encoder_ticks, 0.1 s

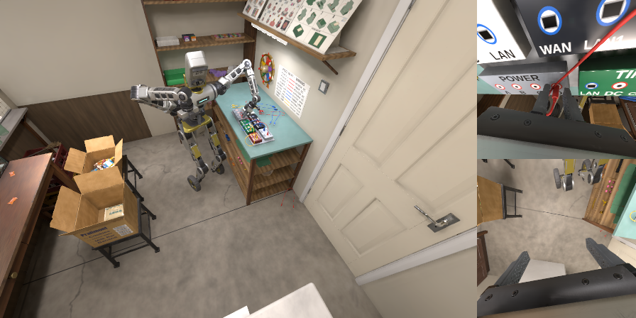R joints -16 135 39 99 -45 96 -147, 371 -282 1192, 0 0 -100, 0 100 0, 110. L joints -6 116 -40 119 -51 59 39, 179 387 864, -37 -36 -85, 70 -72 0, 26. Torso joints 395. Base. Camera 1194 -724 1882, -47 49 -73, 71 71 2
1870,3579,2487,3170,1534,3145,374,110,1983,3371,1591,3396,1466,2723,2494,26,395,0,0,2048

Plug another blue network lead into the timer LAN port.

1870,3579,2487,3171,1534,3145,374,110,2072,3507,1537,3507,1459,2631,2512,26,396,0,0,2048
